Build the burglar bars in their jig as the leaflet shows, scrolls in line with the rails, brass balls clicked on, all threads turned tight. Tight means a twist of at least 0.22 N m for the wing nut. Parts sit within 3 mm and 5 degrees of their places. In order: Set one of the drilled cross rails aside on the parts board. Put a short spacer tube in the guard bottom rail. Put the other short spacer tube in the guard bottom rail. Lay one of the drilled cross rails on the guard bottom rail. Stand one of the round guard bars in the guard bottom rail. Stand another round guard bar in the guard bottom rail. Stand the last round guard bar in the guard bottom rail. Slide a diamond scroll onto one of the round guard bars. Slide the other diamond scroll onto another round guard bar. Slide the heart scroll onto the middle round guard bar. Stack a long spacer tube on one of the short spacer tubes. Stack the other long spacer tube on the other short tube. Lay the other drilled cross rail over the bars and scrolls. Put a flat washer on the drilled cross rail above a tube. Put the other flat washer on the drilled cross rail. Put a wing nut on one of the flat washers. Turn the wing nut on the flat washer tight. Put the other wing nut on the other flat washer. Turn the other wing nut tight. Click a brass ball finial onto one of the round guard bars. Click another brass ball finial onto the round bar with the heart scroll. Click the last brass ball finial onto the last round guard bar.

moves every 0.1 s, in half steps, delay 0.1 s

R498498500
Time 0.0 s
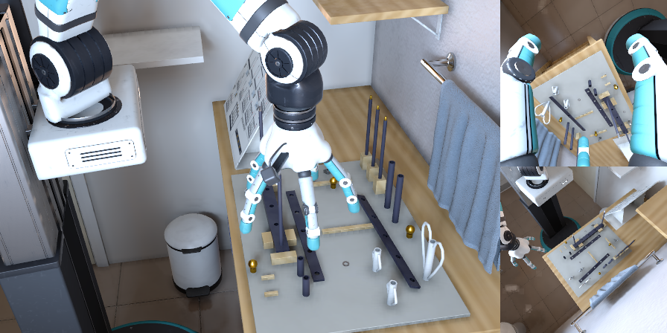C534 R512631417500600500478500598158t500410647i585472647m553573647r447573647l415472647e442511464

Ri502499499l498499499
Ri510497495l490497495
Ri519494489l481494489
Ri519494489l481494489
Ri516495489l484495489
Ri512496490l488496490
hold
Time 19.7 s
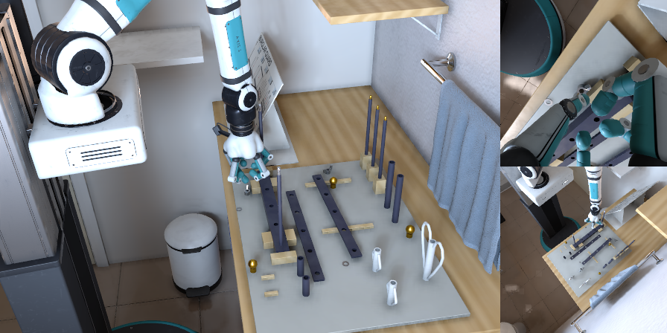C534 R487710549500600500599500486020t500500646i526492609m516522608r484522609l474492609e471548534

hold
R498498498500500500500
hold
hold
R500512494
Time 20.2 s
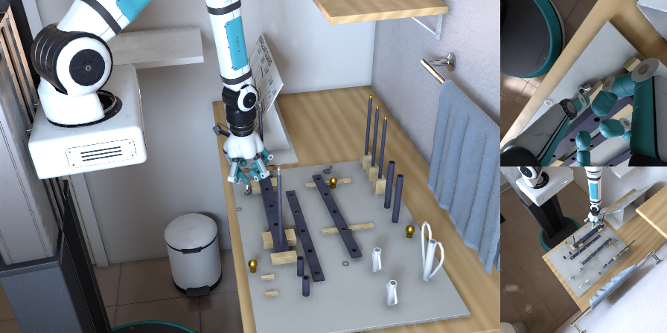C534 R487710549500600500599500486020t500500646i526492609m516522608r484522609l474492609e471548534

R500526492
R500528494
R498522494
R498512496
R498502496
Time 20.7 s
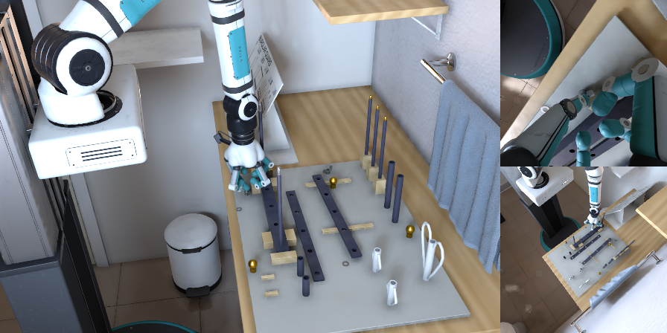C534 R487716548500600500599500486021t500502646i526492609m516522608r484522609l474492609e473553536

R496500488t500498501
R491500476
R485500466t500497502
R483500462
R485500464t500496502
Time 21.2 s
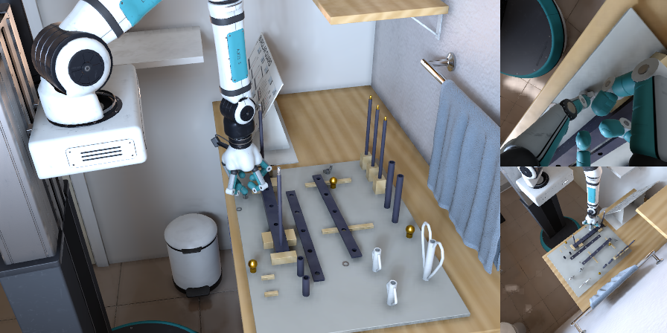C534 R485716542501600500599500486021t500502646i526492609m516522608r484522609l474492609e474552534

R485502466t500496502
R489502478
Rt500495503
hold
Rt500494504
hold
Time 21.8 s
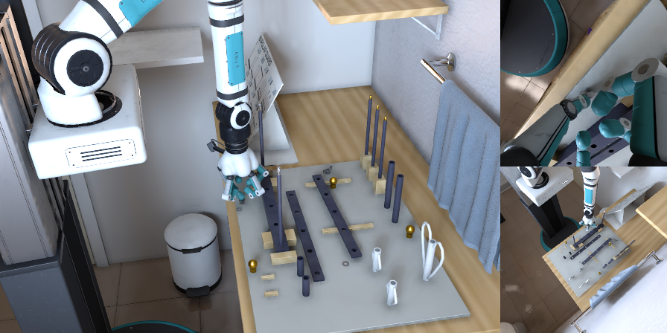C534 R483716538501600500599499486021t500502645i526492609m516522608r484522609l474492609e475552532

R496498496t500493504
R498486496t500494503
R500470494t500491504
R508458482t500499500
R513456470t500503498
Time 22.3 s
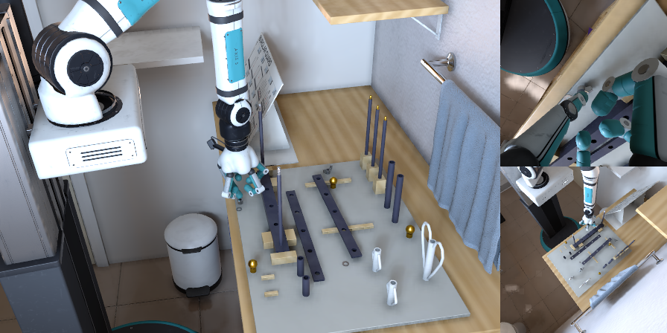C534 R483712538500600500599500486023t500495650i526492609m516522608r484522609l474492609e474547529

R513468466t500505497
R509482472t500504498
R504492482
hold
R500498498
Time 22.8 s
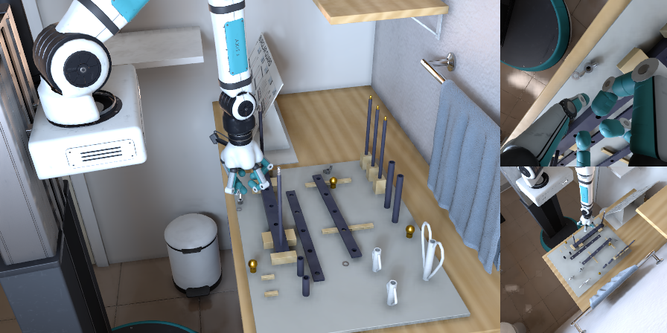C534 R486706531500600500599500486020t500500647i526492609m516522608r484522609l474492609e475542523

hold
hold
Rt500499500
Rt500487505i506498513m502503511r498503511l494498513
Rt500457510i531490533m511516531r488517531l469490533
Rt500433506i565479531m527537538r473538538l438480533
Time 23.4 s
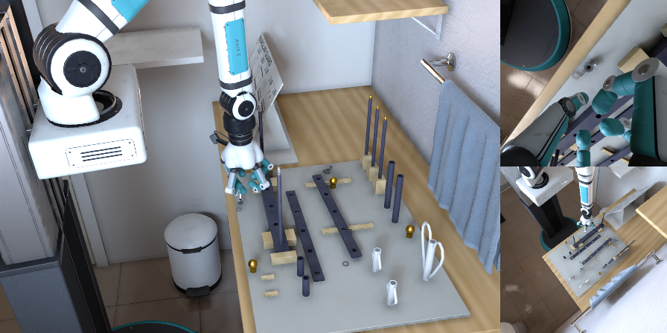C534 R486706531500600500599500486034t500487652i532490622m518525620r482525620l468490622e475542523

Rt500425495i574476512m533546527r467546527l427476513
Rt500448491i560480491m525534511r475534511l441481493
Rt500472491i532489485r487517500l467489485
Rt500490496m506508498r494508498l485495490
Ri506498496m503504499l494498494
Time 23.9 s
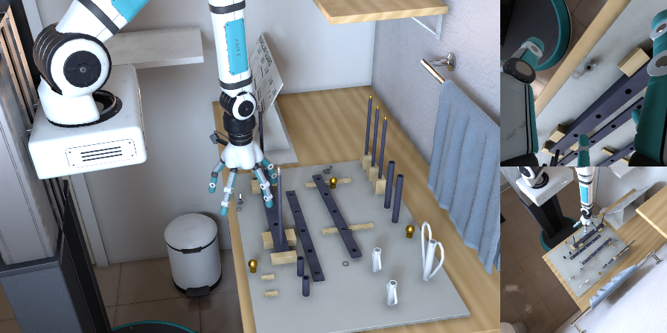C534 R486706531500600500599500486158t500411647i610464631m551570647r449570648l390464632e475542523

Ri502499499
Ri501500499
Rt500505500m499498500r501499500
R500488496t500509500m497495500r503495500
R500476492500498500500t500511500m495493500r505493500
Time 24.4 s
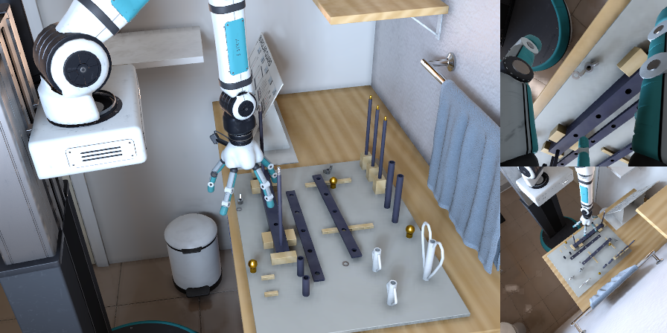C534 R486705531500600500599500486158t500415647i609465632m551571647r449571647l391465633e474541523

R502464486500496500500t500511500m494492500r506491500
R505460480500492500500t500508500m494492500r506491500
R509456474500490500500t500506500m493491500r507491500
R511454468500488500500t500504500m493491500r507491500
R511456464500486500500t500504500m493491500r507491500
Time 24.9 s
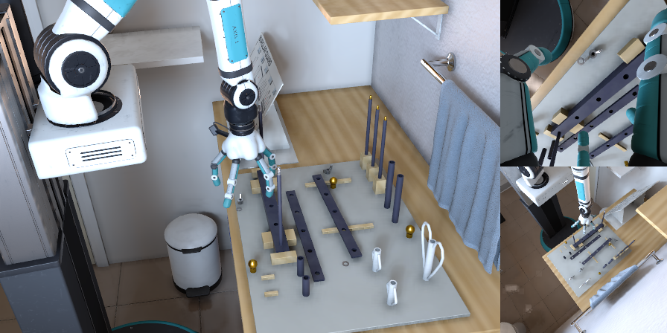C534 R488694525500600500600500494127t500427647i608465633m542558647r458557647l392465633e470532515

R513458462500486500500t500506500m494491500r507491500
R513458462500486500500t500507500m493491500r507491500
R515460462500486500500t500508500m493491500r507491500
R515460460500486500500t500508500m493491500r507490500
R515460460500486500500t500508500m493491500r507490500
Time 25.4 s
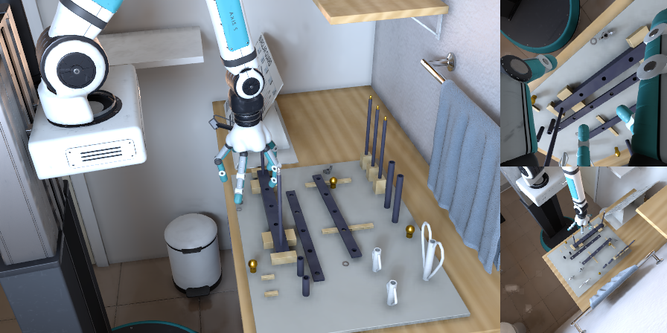C534 R493683515500600501600500508099t500437647i608465633m532545647r468544647l392465633e465523503

R515462460500484500500t500508500m493490500r507490500
R515462460498484500500t500508500m493490500r507490500
R515462460498486500500t500509500m493490500r507490500
R515462460500486500500t500510500m493490500r507490500
R517464458500484500500t500511500m493490500r507490500
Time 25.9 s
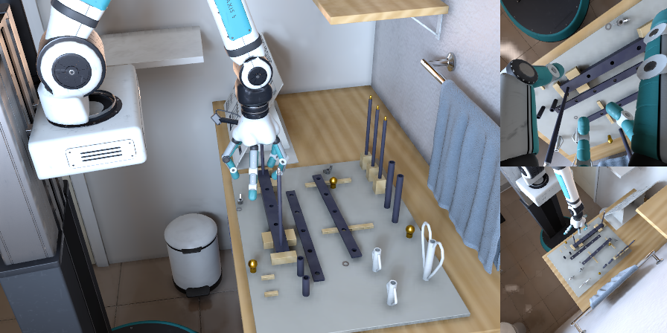C534 R497673504500600501598500522068t500450647i608465633m523531647r478530647l392465633e458516494

R517464458500484500500t500512500m493490500r507490500
R519464457500486500500t500512500r504495500
R519464457498486500500t500512500m496495500r504495500
R519466457498486500500t500511500m497496500
R519468457500486500500t500511500
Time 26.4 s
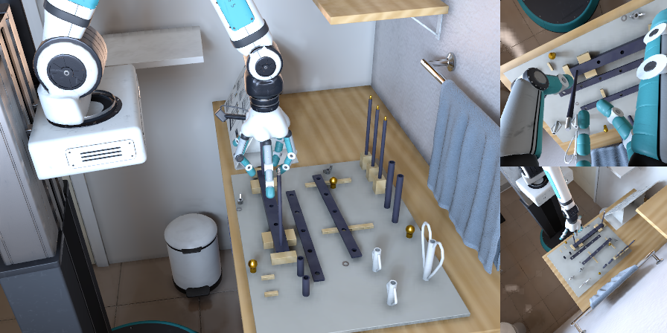C534 R503663493500600500593500536040t500468647i608465633m515521647r485521647l392465633e451512487

R521468457500484498500t500502499m497496499r503496499
R521472455500484498500t500506497i502499498m496494497r504493497l498499498
R523476453500484500500t500503500m500500499r500500499
R525482453498484500500
R523496455498486500500m502503501r498503501
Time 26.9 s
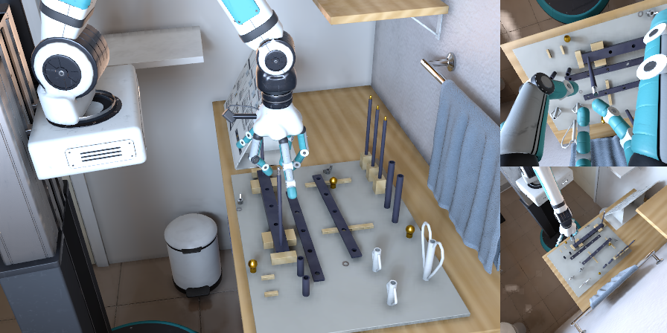C534 R509656481500600500587500550029t500476646i608465634m513518646r487518646l392465634e449511482

R521508457500488500500
R521520463500490500500
R517532472500492500500
R513542478500494500500
R510550482498496498500
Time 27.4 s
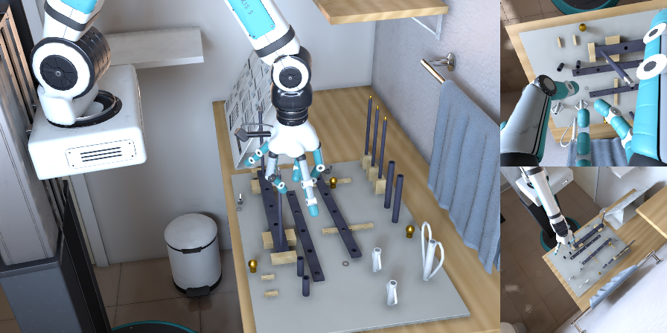C534 R515663472499600501582500558031t500476647i608465634m514519646r486519646l392465634e458516478

R508552488498496498500
R506554492
R504554492
R502554494
R500554496500498500500
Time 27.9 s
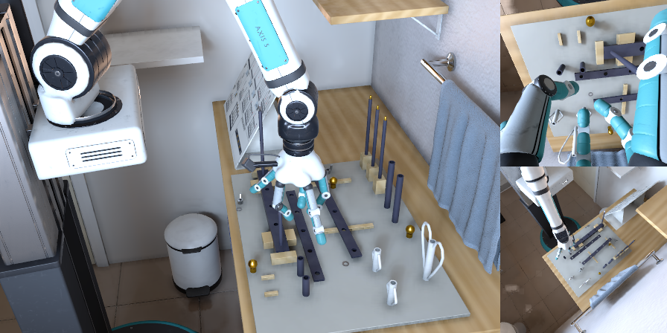C534 R517679469500600500581500559031t500476647i608465634m514519646r486519646l392465634e471525476

R500554496
R500554496
R500552498
R500550498
R498550498
